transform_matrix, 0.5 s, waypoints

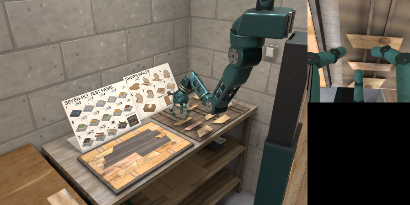R 466 -190 88, 0 0 -100, -63 -77 0, 54, tips 0 -36 152, 31 18 152, -31 18 152. Base. Camera -193 1074 867, 50 -75 -44, -84 -55 -3
matrix: 0.773 -0.634 -0.005 0.466 -0.634 -0.773 0.002 -0.190 -0.005 0.002 -1.000 0.088; gripper: 0.054; thumb: 0.000 -0.036 0.152; index: 0.031 0.018 0.152; middle: -0.031 0.018 0.152
base: 0.000 0.000 0.000

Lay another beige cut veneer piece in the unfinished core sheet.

matrix: 0.723 -0.691 -0.003 0.461 -0.691 -0.723 -0.002 -0.234 -0.001 0.004 -1.000 0.085; thumb: 0.000 -0.035 0.153; middle: -0.031 0.018 0.153
base: 0.000 0.000 -0.001
